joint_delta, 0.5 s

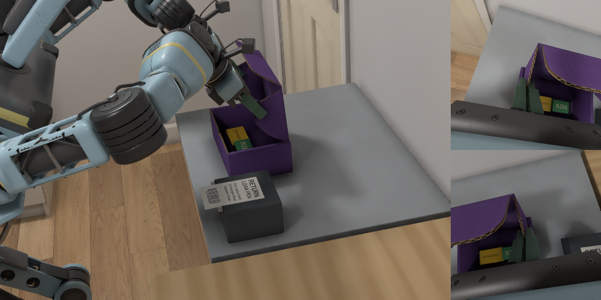R joints 147 26 -99 98 -105 75 72, 627 -85 158, 59 3 -81, 6 -100 0, 3. L joints 152 28 -105 102 -103 74 79, 618 111 160, 60 2 -80, 4 -100 0, 3. Torso joints 278. Base. Camera 423 -1382 854, 8 86 -51, 98 -16 -11

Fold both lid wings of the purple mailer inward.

R497514477583391496612502 L499504476574394505612502 B500500500
